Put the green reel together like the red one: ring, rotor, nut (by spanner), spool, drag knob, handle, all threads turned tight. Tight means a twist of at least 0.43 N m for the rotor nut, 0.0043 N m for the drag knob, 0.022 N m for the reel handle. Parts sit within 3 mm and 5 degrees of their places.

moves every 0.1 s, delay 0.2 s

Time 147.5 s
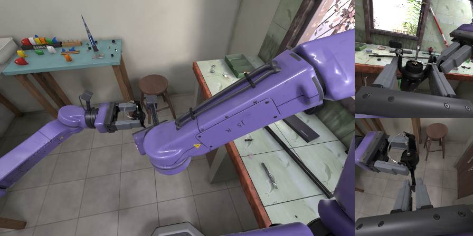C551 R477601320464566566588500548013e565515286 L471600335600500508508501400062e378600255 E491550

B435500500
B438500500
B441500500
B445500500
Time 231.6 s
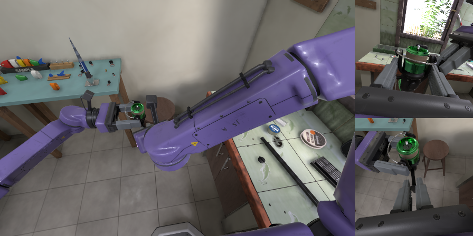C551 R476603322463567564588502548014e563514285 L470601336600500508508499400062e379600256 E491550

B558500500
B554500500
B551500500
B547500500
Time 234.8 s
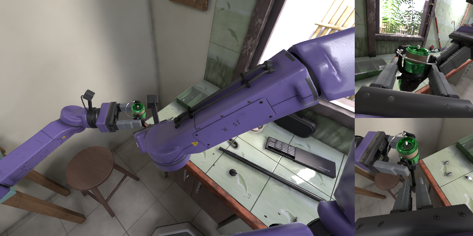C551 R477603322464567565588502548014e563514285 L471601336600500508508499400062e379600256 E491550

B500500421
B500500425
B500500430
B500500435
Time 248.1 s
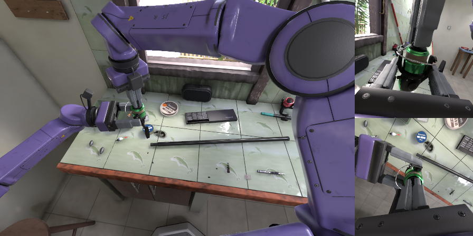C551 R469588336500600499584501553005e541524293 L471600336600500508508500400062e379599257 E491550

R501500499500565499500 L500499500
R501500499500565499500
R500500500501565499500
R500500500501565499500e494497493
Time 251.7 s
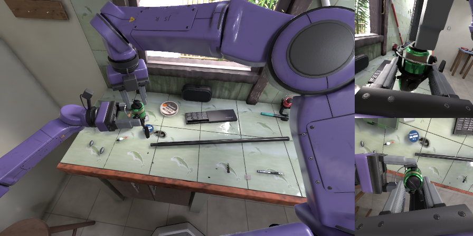C551 R469588336500600500595500533038e543526296 L470600336600500508508499400062e379600257 E491550

hold
hold
R500500500500500500497
hold
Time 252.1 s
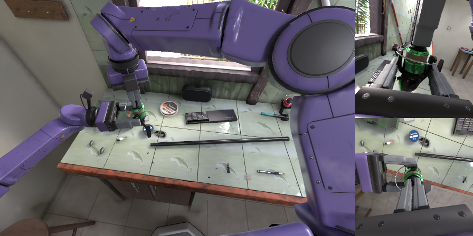C551 R469588336500600500594500533006e543526296 L471600336600500508508499400062e379599257 E491550

hold
R501500500500521500507
R501500500500542500500
R501500500500557500500
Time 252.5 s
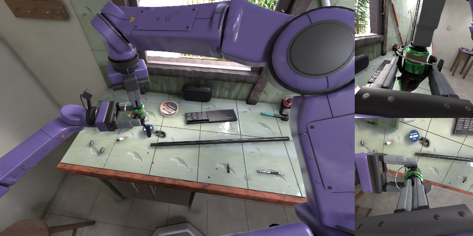C551 R469588336500600500594500533005e543526296 L470600336600500508508499400062e379600257 E491550

R500500500500559499500
R500500500500559499500e493494491
R500500500501559499500
R500500500501559500500
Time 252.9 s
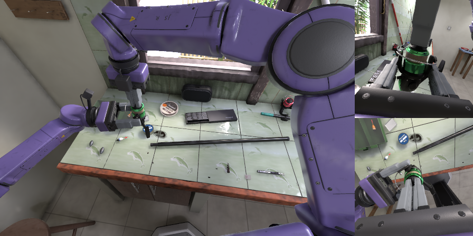C551 R469588336499600500596500474006e542525295 L471600336600500508508499400062e379600257 E491550

R501500499501559500500
R501500500500560500500
R501500500500560500500
R500500500500560500500e491495489
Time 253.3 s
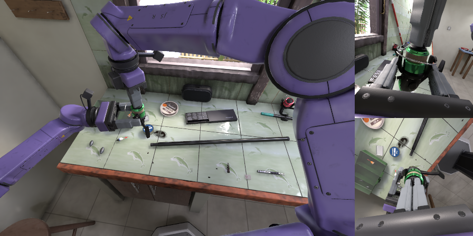C551 R469588336500600500553500415006e540523292 L471600336600500508508499400062e379600257 E491550

R500500500500559500500
R500500499500559500500
R501500499500556500500
R501500500500538500500
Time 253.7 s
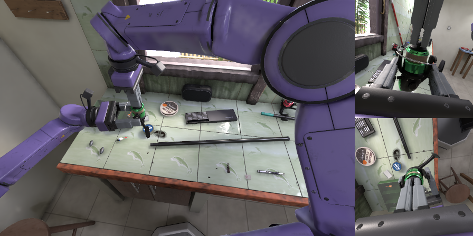C551 R469588336500600500480500402006e537521288 L471600336600500508508499400062e379599257 E491550

R501500500500519500532
hold
hold
hold
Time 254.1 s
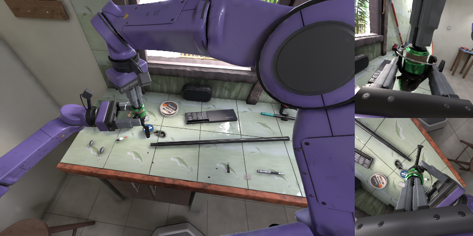C551 R469588336500600500434500425015e535520286 L471600336600500508508499400062e379599257 E491550

R500500500500495500500
R500500500500477500500
R500500500500455500500e505502506
R500500499500441500500
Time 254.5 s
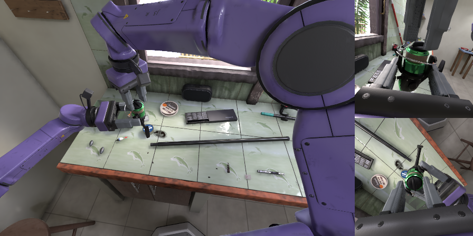C551 R469588336500600500434500425038e535520286 L470600336600500508508499400062e379599257 E491550

R500500499500436500500
R500500499500435500500
R500500500500435500500
R501500500500435500500
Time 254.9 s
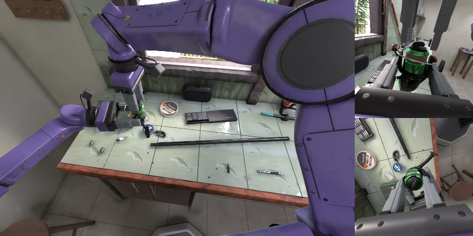C551 R469588336500600500492500400038e538522289 L470600336600500508508499400062e379599257 E491550

R501500500500435500500
R500499500501435500500e505504506
R500500499500435500500
R500499499500435500500
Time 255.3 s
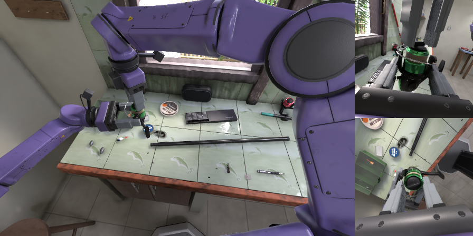C551 R469588336500600500568500427038e541524293 L470600336600500508508499400062e379599256 E491550

R500500500500435500500
R500500500500435500500
R500500500500435500500
R500500500500435500500e503503503
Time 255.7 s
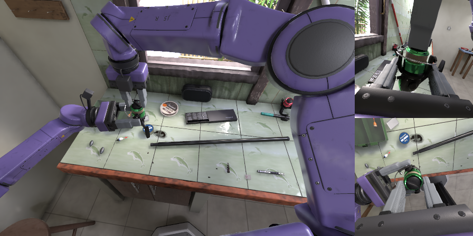C551 R469588336500600500599500510038e543527296 L470600336600500508508499400062e379599257 E491550

R500499500500435500500
R501500500500435500500
R501500499500435500500
R500500500500435500500
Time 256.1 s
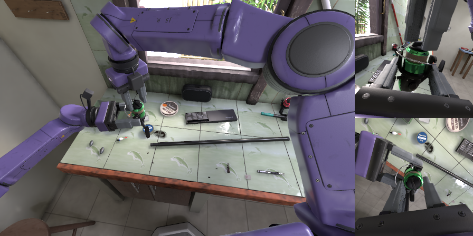C551 R469588336500600500568500573038e543528297 L470600336600500508508499400062e379599256 E491550

R500499500500435500500
R500500500500435500500
R500500499500435500500
R500500500500435500500e501502501
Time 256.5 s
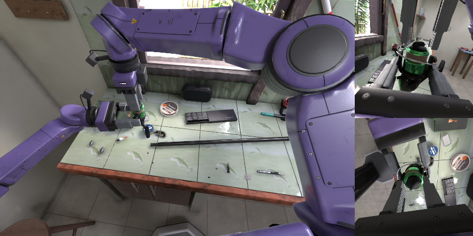C551 R469588336500600500492500600038e544530299 L470600336600500508508499400062e379599256 E491550

R500500499500435500500
R501500500500435500500
R500500499500435500500
R501500500500435500500
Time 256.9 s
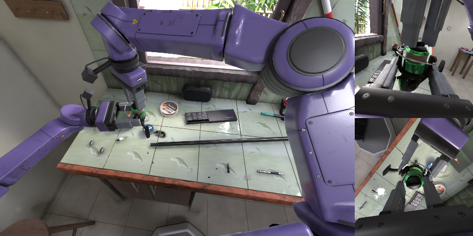C551 R469588336500600500422500562038e545531300 L470600336600500508508499400062e379599257 E491550

R500500499500439500500
R500499500500458499500
hold
R500500500500495500500
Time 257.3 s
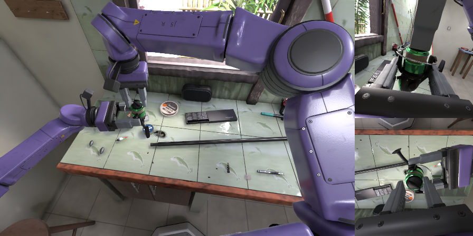C551 R469588336499600500401499486038e546532301 L470600336600500508508499400062e379599256 E491550

hold
hold
R501499499500500500500
R500499499500500500468
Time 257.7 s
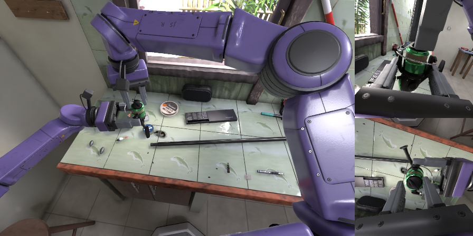C551 R469588336500600500405500469038e546532301 L470600336600500508508499400062e379599257 E491550

hold
hold
hold
hold
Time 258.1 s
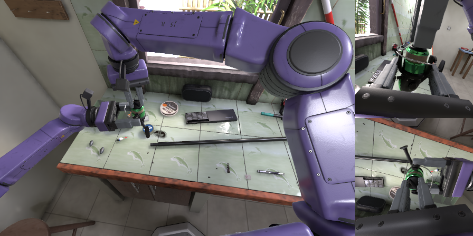C551 R469588336500600500405500469006e546532301 L470600336600500508508499400062e379599257 E491550

hold
R501500500500522500500
R501500500500545500500e498496497
R501500500500561500500
